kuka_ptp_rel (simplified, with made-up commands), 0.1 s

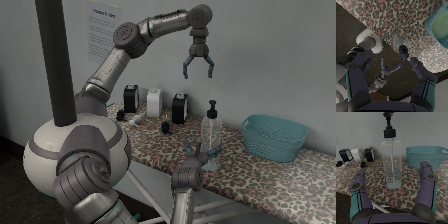R joints 36 24 126 120 30 27 -74, 339 75 872, 48 88 0, 88 -48 0, 83, tips 0 -50 96, 8 50 97, -8 49 97. L joints 143 31 56 67 -49 -106 -161, 352 209 1038, -1 0 -100, 99 -15 -1, 60, tips 0 36 96, 8 -35 97, -8 -36 97. Torso joints 185. Camera 87 -763 1385, 16 89 -42, 98 -18 -1

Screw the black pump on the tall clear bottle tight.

R: PTP_REL {A1 0.11, A2 0.27, A3 0.13, A4 0.39, A5 0.11, A6 0.21, A7 0.21}
L: PTP_REL {A1 0.10, A2 0.05, A3 -0.02, A4 -0.15, A5 -0.01, A6 -0.18, A7 -0.15}
L: GRIP(61.5)
